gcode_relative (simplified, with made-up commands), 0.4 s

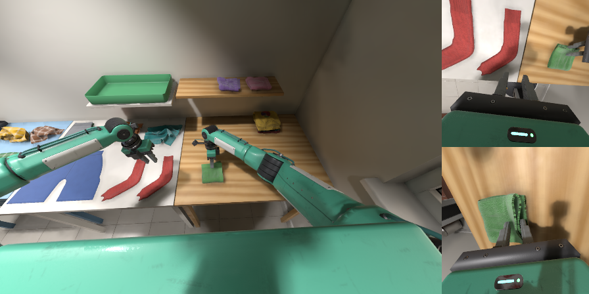R 594 26 40, -34 1 -94, 94 1 -34, 23. L 525 305 212, 1 -17 -99, 0 -99 17, 30. Base. Head -3 52. Camera 132 -1 792, 62 -3 -79, -5 -100 0

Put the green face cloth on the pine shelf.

T1 G91 G1 X11.6 Y0.3 Z1.3
